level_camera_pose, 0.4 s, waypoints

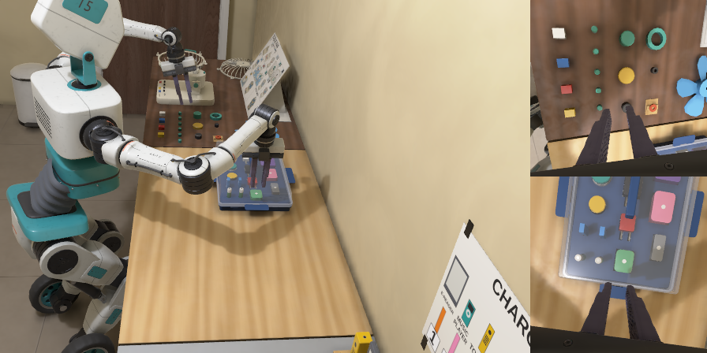R 74 973 1454, -1 99 10, 99 0 12, 24. L -224 948 1963, 23 97 -6, 95 -21 25, 26. Base. Camera 1091, 5 55 84, 100 -10 0
R518743613499599510599500512024 L444737741523597494595479525026 B500500500

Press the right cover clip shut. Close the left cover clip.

R520755603498599513599500512024 L472739727537592490591466523026
